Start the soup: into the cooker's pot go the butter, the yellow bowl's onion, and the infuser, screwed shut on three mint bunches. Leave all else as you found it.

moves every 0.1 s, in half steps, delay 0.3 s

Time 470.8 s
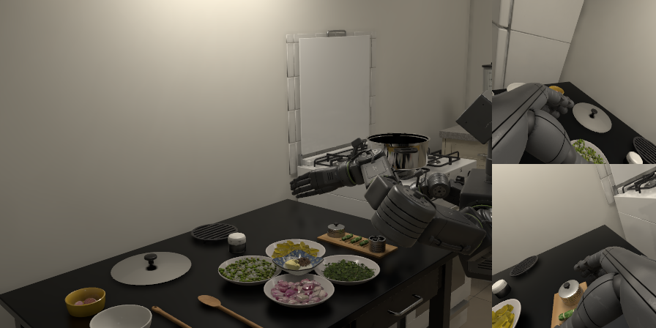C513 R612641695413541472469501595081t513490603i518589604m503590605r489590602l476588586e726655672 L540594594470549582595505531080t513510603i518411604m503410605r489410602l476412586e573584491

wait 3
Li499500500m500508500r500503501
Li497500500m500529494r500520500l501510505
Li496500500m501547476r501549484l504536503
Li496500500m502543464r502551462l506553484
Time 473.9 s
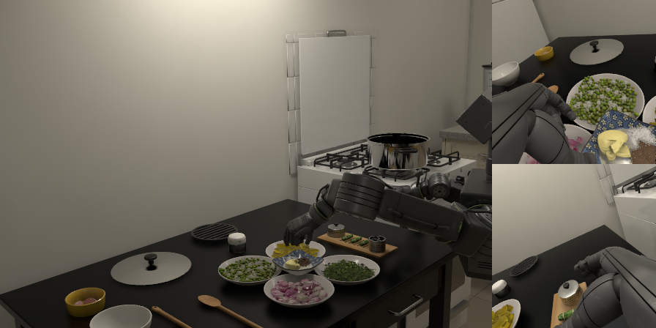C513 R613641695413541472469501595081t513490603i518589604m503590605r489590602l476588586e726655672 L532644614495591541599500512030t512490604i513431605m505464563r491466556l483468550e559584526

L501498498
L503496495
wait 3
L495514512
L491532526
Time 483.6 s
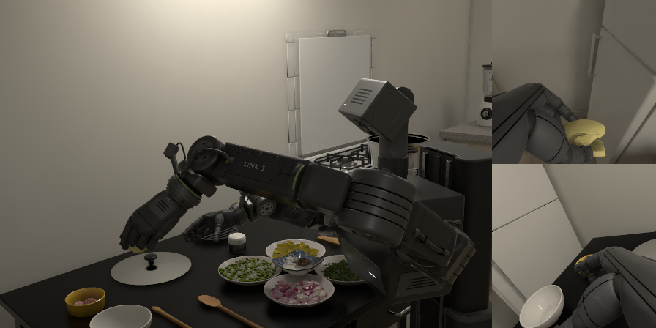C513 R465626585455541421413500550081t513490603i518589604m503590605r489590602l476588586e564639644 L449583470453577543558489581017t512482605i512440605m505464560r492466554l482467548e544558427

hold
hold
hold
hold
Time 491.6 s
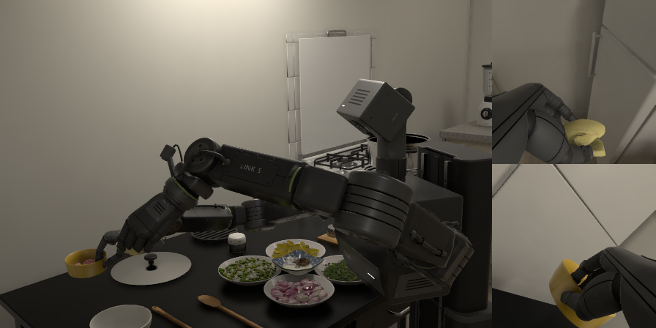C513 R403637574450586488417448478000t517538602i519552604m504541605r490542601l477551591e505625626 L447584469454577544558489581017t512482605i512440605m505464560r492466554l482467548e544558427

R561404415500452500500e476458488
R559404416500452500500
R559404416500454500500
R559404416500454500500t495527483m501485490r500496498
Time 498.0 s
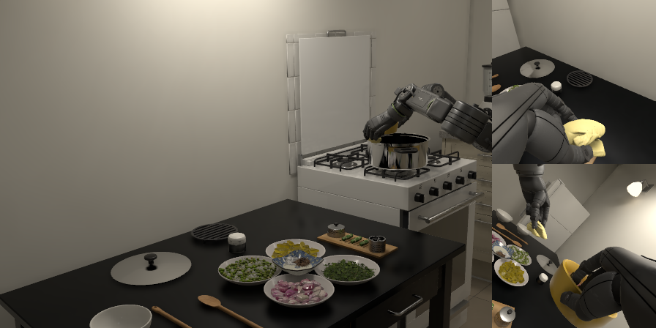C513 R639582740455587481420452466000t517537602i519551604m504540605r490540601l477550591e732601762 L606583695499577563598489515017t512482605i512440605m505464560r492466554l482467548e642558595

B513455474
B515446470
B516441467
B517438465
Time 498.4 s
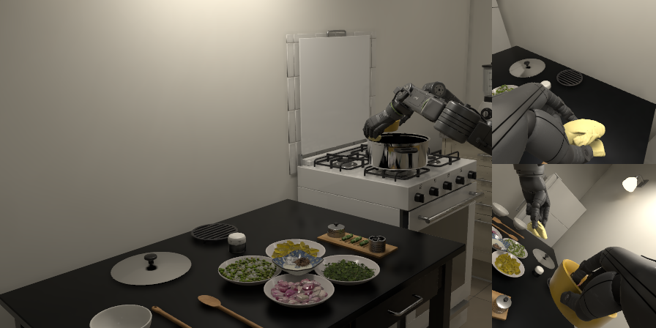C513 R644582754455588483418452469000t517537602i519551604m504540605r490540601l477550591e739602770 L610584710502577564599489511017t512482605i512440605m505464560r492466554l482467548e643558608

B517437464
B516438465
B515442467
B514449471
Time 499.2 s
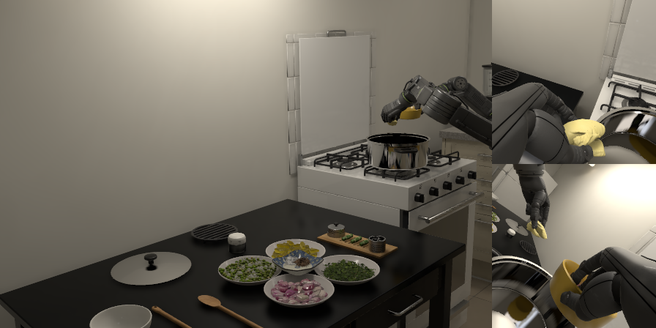C513 R687582821452587492414452485000t517537602i519551604m504540605r490540601l477550591e782602818 L645584785514578562599489492017t512482605i512440605m505464560r492466554l482467548e657558676

hold
Ri498483493r501498499
hold
hold
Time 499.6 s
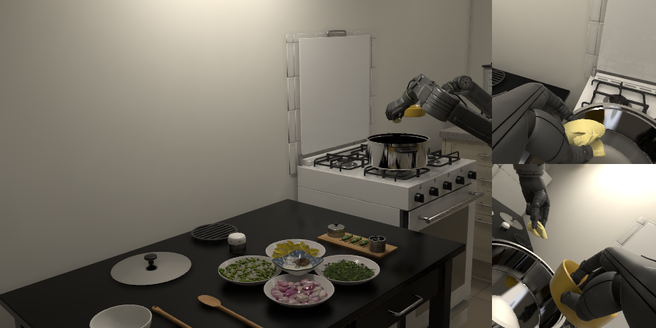C513 R695582831452588493413452488000t517537602i519551604m504540605r490540601l477550591e792601827 L651584796516577561599489489017t512482605i512440605m505464560r492466554l482467548e661558690

Rt493528483i501482492m501484488
hold
Ri501482491r499501500
Rt493528482i499484493r500499500
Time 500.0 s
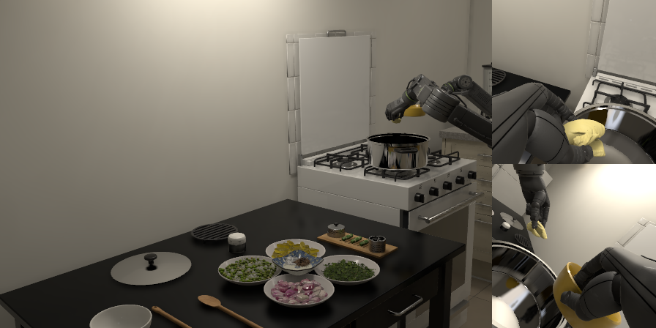C513 R694582830452588493413452488000t517538602i515551604m504539605r491539600l477550591e792602826 L651584795516577561599489489017t512482605i512440605m505464560r492466554l482467548e661558690

hold
hold
L500510523496510501500
L498522551493520504500
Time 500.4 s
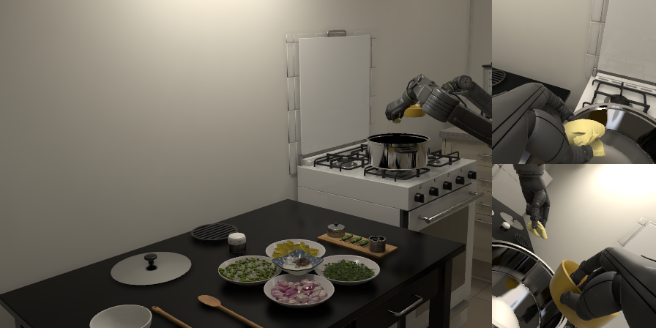C513 R694582830452588493413452488000t517537603i519551604m504540605r490540601l477550591e792602826 L651584795516577562599489489017t512482605i512440605m505464560r492466554l482467548e661558690

L496540587489534505500
L497558609487542506500
L498582607487540506500
L502600591489534505500e512560592
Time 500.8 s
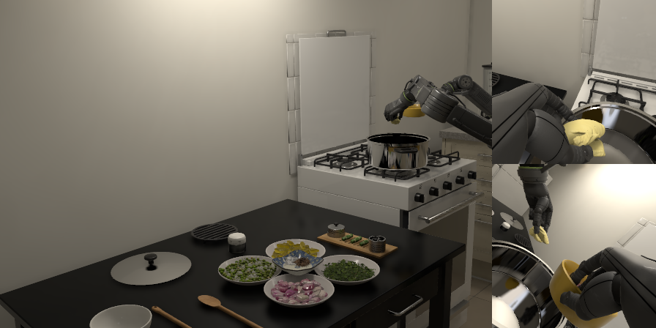C513 R694582830452588493413452488000t517537603i519551604m504540605r490540601l477550591e792602826 L651586800519579558598490482017t512482605i512440605m505464560r492466554l482467548e661559693

Ri498485493m501484489r500497498 L503614560e506556563
L506622534499512502500e497554538
L507624517501504502500
Ri500483492 L507618508
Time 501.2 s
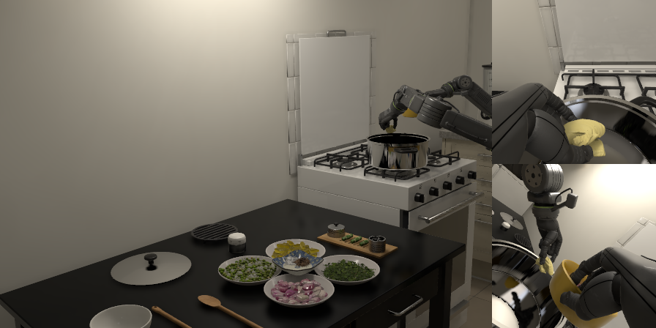C513 R694582830452588493413452488000t517537603i519551604m504540605r490540601l477550591e792601826 L650600817528584547592490462017t512482605i512440605m505464560r492466554l482467548e663567709

L506598505
L504578501
L503558497
Ri499484493m501485490r501497498 L501544496
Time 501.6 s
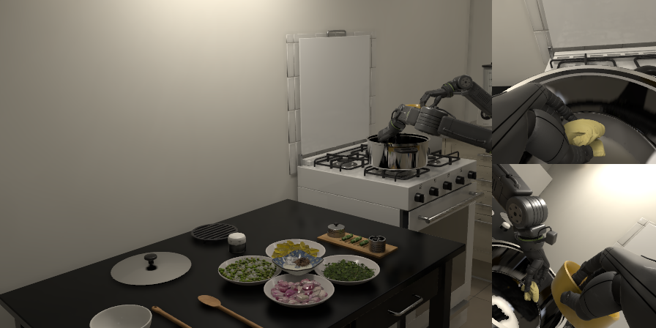C513 R694582830452588493413452488000t517537603i518551604m504540605r490539600l477550591e792601826 L651620820529584545591490460017t512482605i512440605m505464560r492466554l482467548e662576714

L501528496
hold
hold
L501498498
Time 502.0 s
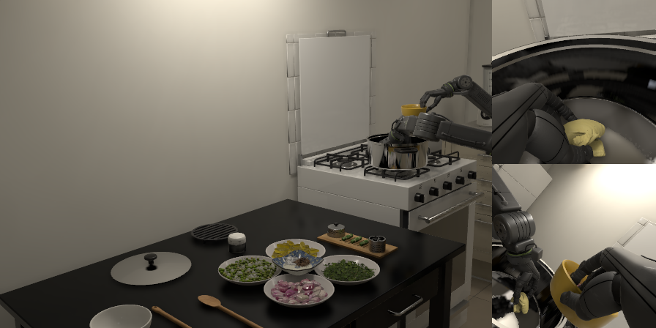C513 R694582830452588493413452488000t517537603i519551604m504540605r490540601l477550591e792601826 L651630821529584545591490460017t512482605i512440605m505464560r492466554l482467548e661581715

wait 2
Lt500499500i500501500
Lt500503500i500497500m500500501r500500501
Lt500507500i500493500m500500502r500500502l500500501
Ri497485493r501495497 Lt500508500i500492500
Lm500500502
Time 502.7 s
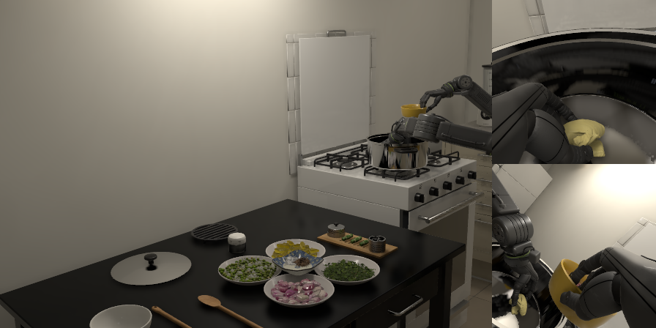C513 R694582830452588493413452488000t517537603i520551604m504540605r490541601l477550591e792601826 L651631821529584545591490460017t512482605i512440605m505464560r492466554l482467548e661582715

hold
Ri500483492r500497498
hold
L501488498e505492503
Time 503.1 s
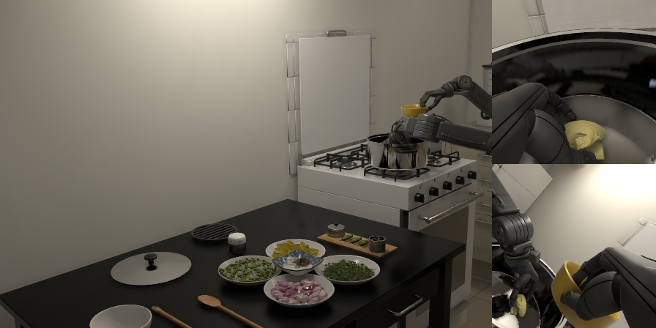C513 R694582830452588493413452488000t517537602i516551604m504540605r491539600l477550591e792601826 L651631821529584545591490460028t512489605i512432605m505464562r492466555l482467549e661582715

L501468498e507482502
L501436496
L498402492
L494376487
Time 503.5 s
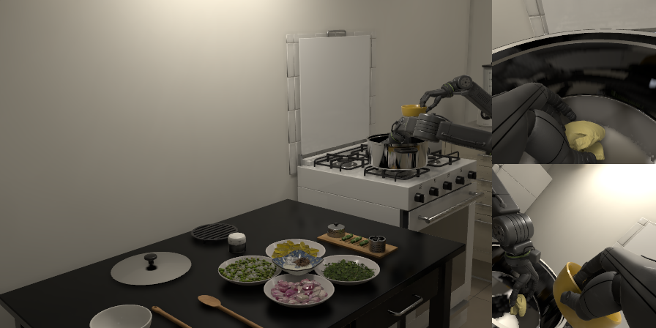C513 R694582830452588493413452488000t517537602i515551604m504539605r491538599l477550591e792602826 L651630821529584545591490460029t512490605i512432605m505464563r492466555l482467549e661582715

L492360481e511448488
L488360466502502501500e507446475
L481366443504502501500e496450451
L471386415507502502500e481462422
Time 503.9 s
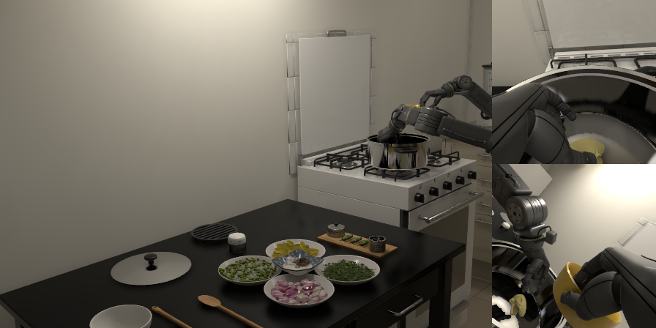C513 R694582830452588493413452488000t517537602i515551604m504539605r491538599l477550591e792602826 L651615820529584546591491460029t512490605i512432605m505464563r492466555l482467549e662576714

L463410388509502502500e469476394
R493498483498498499500 L457430373511504501500e466490377
R483502463493496498500 L454440365511504501500
R469506436488492495500 L454444364511504501500
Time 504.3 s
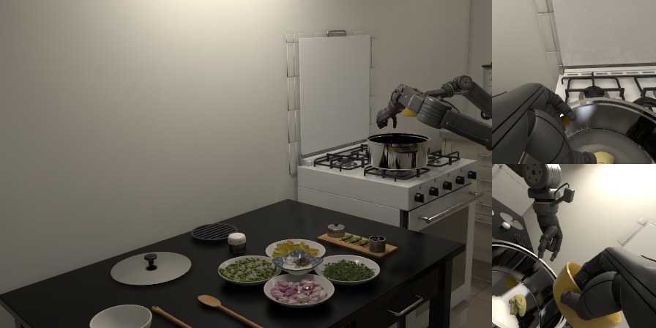C513 R694582830452588493413452488000t517537602i515551604m504539605r491538599l477550591e792602826 L647593810528583548591492459029t512490605i512432605m505464563r492466555l482467549e661567706

R456510413483488492500 L453446362511504501500
R447512397480484489500 L456448363511504503500
R443514390478484490500 L457450369511504501500
R443514390476484488500 L462456386509502502500e503524410
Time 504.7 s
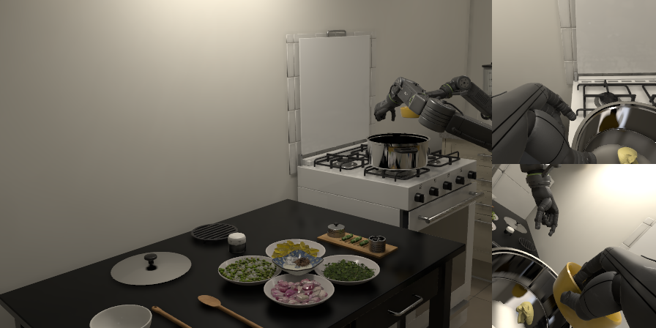C513 R691583824454588488413453488000t517537602i515551604m504539605r491538599l477550591e789602826 L640583789529580552590496457029t512490605i512432605m505464563r492466555l482467549e656566685

R443514392472486489500 L472466410506502500500e506516434
R448510409463490486500 L483478442
R457506438453500482500 L493488471
R466502470443508477500
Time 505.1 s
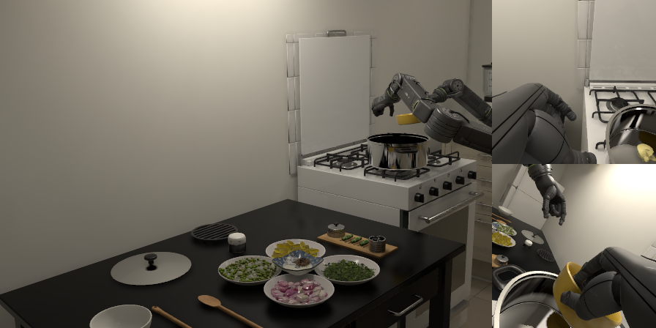C513 R682586805462588473411457485000t517537602i515551604m504539605r491538599l477550591e779602824 L632575768529577557589500455029t512490605i512432605m505464563r492466555l482467549e655570666

R479498498441514476500 L501498498501500502500
R487494514441518476500 L504498499
R492494523443520477500r500499500e493500498
R495496524445520476500 L504498499500500500500
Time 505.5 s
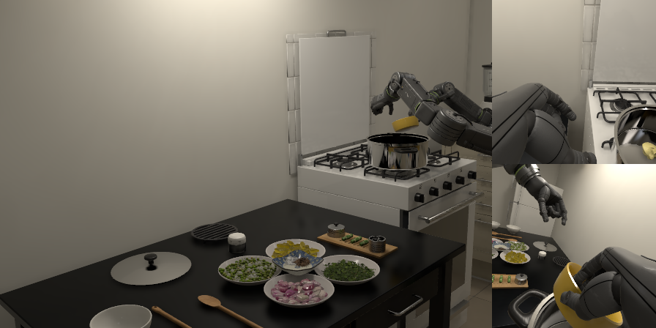C513 R674587794472581449406465496000t517537602i515551604m504539605r491538599l477550591e769603820 L630573763529577557589500455029t512490605i512432605m505464563r492466555l482467549e656572660

R495498526445520476500
R495500526445520475500t493528482i502482492m501486490r499502501
R495502524443522475500
R497504524445522476500i500483492
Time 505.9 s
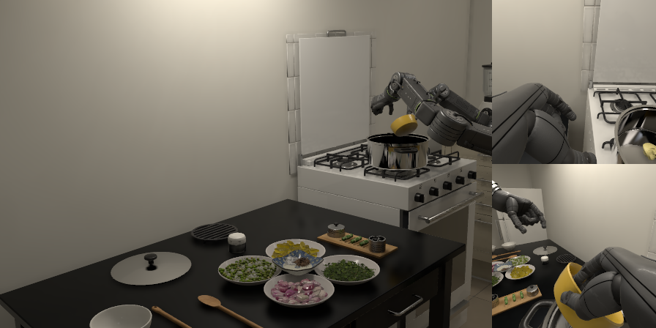C513 R672586797476565428403481515000t517538602i515551604m504539605r491537599l477550591e768604819 L630573763529577558589501455029t512490605i512432605m505464563r492466555l482467549e656572660

R496504522445522476500t492530481i496490496m501484489r501496498
R497506524445520476500t493531480i495492496r501494497l499500500
R497506524443520475500t493530481i498488495r501496498
R497506524443520475500t493528482i499484493r500498499
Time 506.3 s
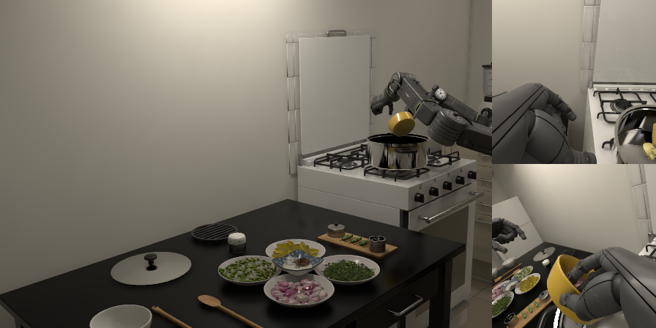C513 R671586801474542413405503530000t516536603i521549604m504540605r489542601l477550591e768606819 L630573763529577558589501455029t512490605i512432605m505464563r492466555l482467549e656572660

R497508524443520475500i499482492l500499500
R498506521443518477500
R499508523443516477500
R497506524441512478500e499512498
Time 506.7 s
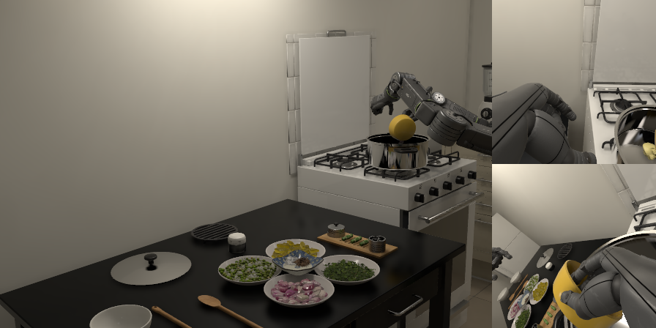C513 R669586805468516407411527536000t517538602i518552604m504540605r490539600l476550591e769609819 L630573763529577558589501455029t512490605i512432605m505464563r492466555l482467549e656572660

R497506526441508478500i501481492m501485490r500500501
R495508526440502480500
R495508526439496483500
R495506524442494486500i503481491r500502501
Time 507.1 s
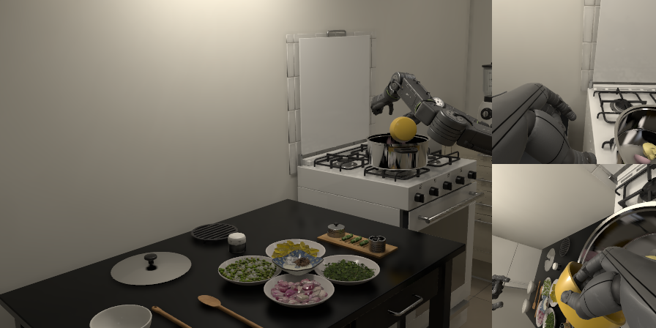C513 R668587809460490409419550530000t517539602i515552604m504540605r490538599l477549591e770612819 L630573763529577558589501455029t512490605i512432605m505464563r492466555l482467549e656572660

R496504522449492488500
R498502515462494492500
R502502508478496496500i500483493r500500499
hold
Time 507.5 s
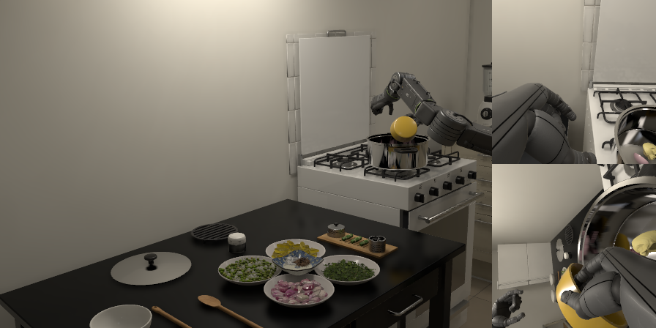C513 R667587814459464416425566509000t517538602i516552604m504539605r490539601l477549591e767615817 L630573763529577558589501455029t512490605i512432605m505464563r492466555l482467549e656572660

Ri499485494m501484489r500498499
hold
hold
Ri499483493r500500501
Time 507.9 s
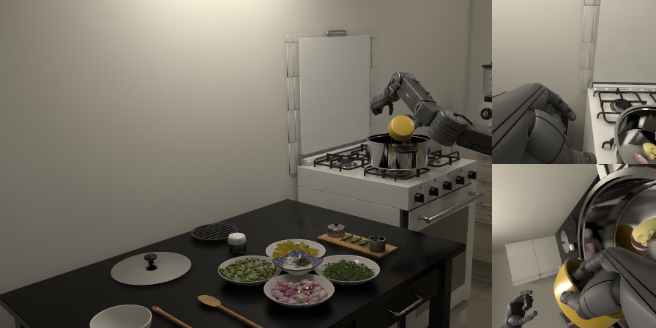C513 R666587815460455420427568498000t517538603i518552604m504540605r490540600l477549591e765616815 L630573763529577558589501455029t512490605i512432605m505464563r492466555l482467549e656572660

hold
R504496501 L506498500
Ri501482492m501485489r500502500
hold
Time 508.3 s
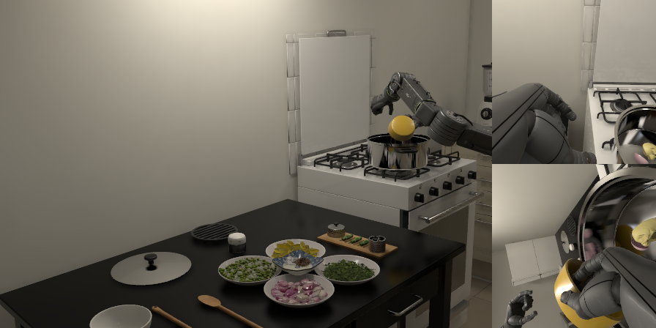C513 R666587815460455420427568498000t517538602i516552604m504540605r490539601l477549591e765616815 L630573763529577558589501455029t512490605i512432605m505464563r492466555l482467549e656572660

R506498498
Rr500498499
hold
hold
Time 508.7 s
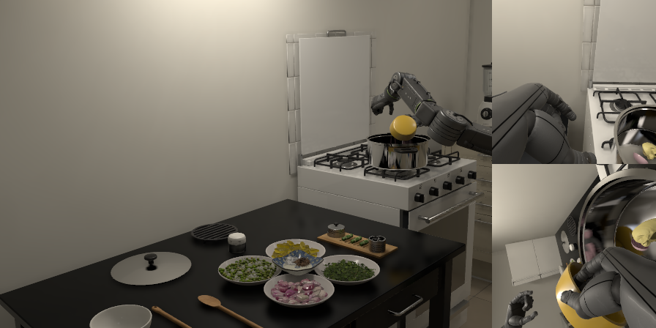C513 R667587816460455420427568498000t517539602i515552604m504539605r490541601l477549591e765616815 L631573763529577558589501455029t512490605i512432605m505464563r492466555l482467549e656572660

R504494493514498506500
R504488486531496514500
R506480477552492522500
R506476471569490530500
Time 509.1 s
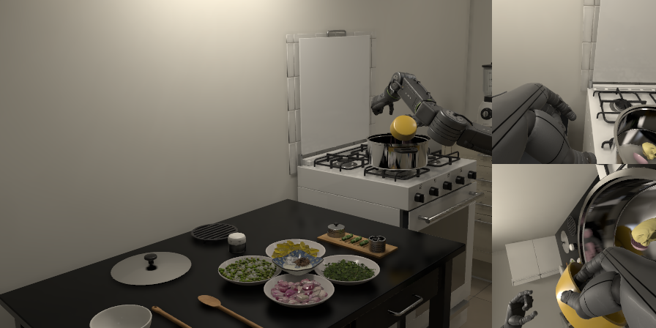C513 R667587816460455420427568499000t517539602i515552604m504539605r490539600l477549591e766616816 L631573763529577558589501455029t512490605i512432605m505464563r492466555l482467549e656572660

R509472466580488533500
R508470464585488535500e495454504
R510470464588488537500e498454507
R511470466588488537500e504456507
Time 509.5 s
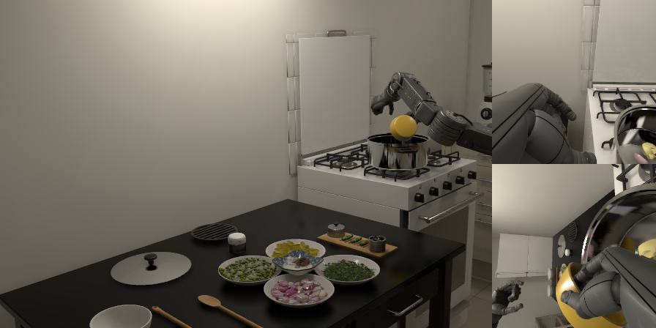C513 R667585812468477408418556514000t517539602i515552604m504539605r490539600l477549591e764612816 L631573763529577558589501455029t512490605i512432605m505464563r492466555l482467549e656572660

R514472469588488537500
R513476473586488537500
R515482481586488537500 L504498501
R516486491587488535500
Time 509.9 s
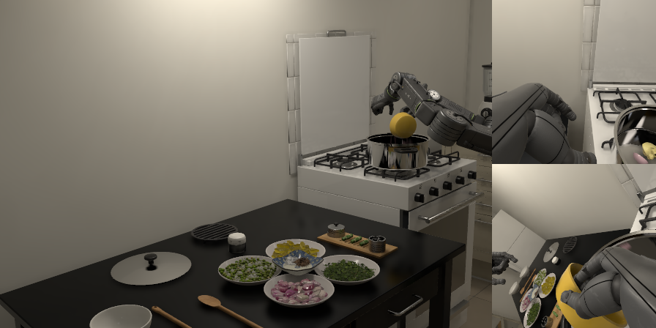C513 R669582806475519405408526529000t517539602i515552604m504539604r490539600l477549591e764605817 L631573763529577558589501455029t512490605i512432605m505464563r492466555l482467549e656572660

R519494507587488535500
R521500523587488535500
R525514549587490535500
R527524571587490535500e543508519
